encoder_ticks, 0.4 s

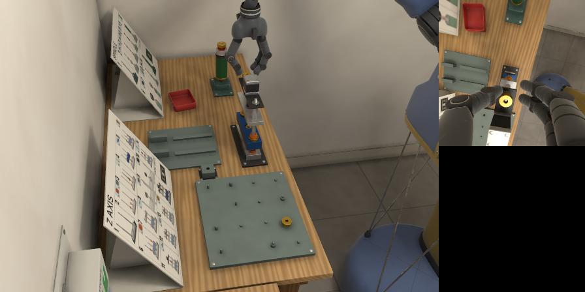R joints 138 46 -130 117 -73 27 -34, 666 -310 237, 0 1 -100, -99 -14 0, 32, tips 0 -30 177, 15 25 178, -15 25 178. Torso joints 554. Base. Camera 962 932 976, -12 -76 -64, -99 16 0
3618,2568,572,3379,1215,2354,1659,32,0,-30,177,15,25,178,-15,25,178,554,0,0,2048

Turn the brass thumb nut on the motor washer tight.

3591,2521,599,3360,1226,2362,1696,29,0,-26,176,15,25,178,-15,25,178,554,0,0,2046
